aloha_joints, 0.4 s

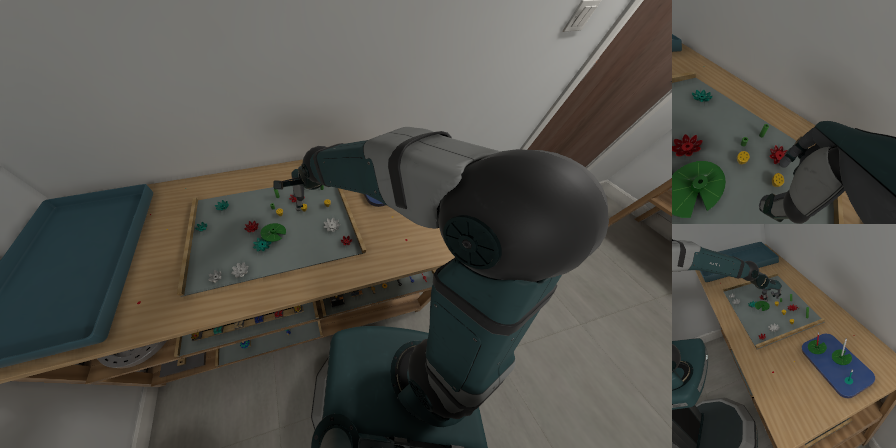R joints -37 10 113 19 23, 469 346 117, -11 21 -97, 94 33 -3, 27, tips 15 18 125, 15 76 126, 6 44 74. Torso joints 492. Camera 14 181 615, 60 6 -80, 10 -99 0
[-0.652, 0.178, 1.972, 0.339, 0.393, 0.28, 0.015, 0.018, 0.125, 0.015, 0.076, 0.126, 0.006, 0.044, 0.074, 0.492]

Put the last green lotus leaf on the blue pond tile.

[-0.770, 0.284, 1.946, 0.308, 0.570, 0.28, 0.015, 0.018, 0.125, 0.015, 0.076, 0.126, 0.006, 0.044, 0.074, 0.492]
